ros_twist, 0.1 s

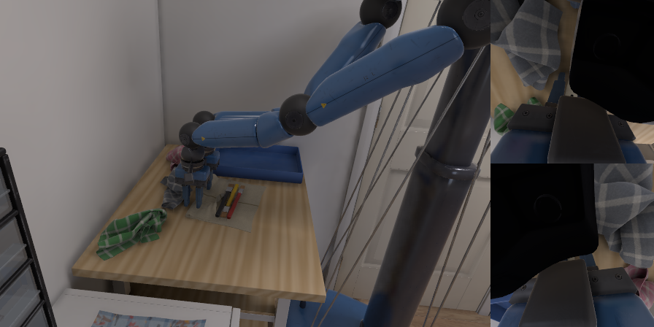R 582 -141 18, 0 1 -100, 99 -16 0, 26. L 604 -25 19, 0 1 -100, -99 16 0, 28. Base. Camera 480 828 583, -3 -90 -44, -100 0 6

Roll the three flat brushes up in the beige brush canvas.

right_twist: {linear: {x: 0.007, y: 0.003, z: -0.003}, angular: {x: 0.00, y: 0.00, z: 0.00}}
right_gripper: {position: 0.026}
left_twist: {linear: {x: 0.014, y: -0.001, z: 0.001}, angular: {x: 0.00, y: 0.00, z: 0.00}}
left_gripper: {position: 0.028}
cmd_vel: {linear: {x: 0.000, y: 0.000}, angular: {z: 0.00}}
